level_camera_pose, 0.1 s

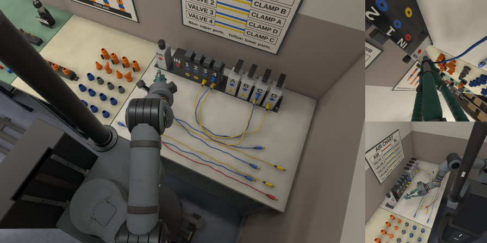R -143 856 613, -11 44 89, 5 90 -44, 15. Base. Camera 979, -4 91 41, 100 5 0
R464714403489544589505590456015 B500500500

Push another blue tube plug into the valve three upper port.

R473712405503544590498590456000
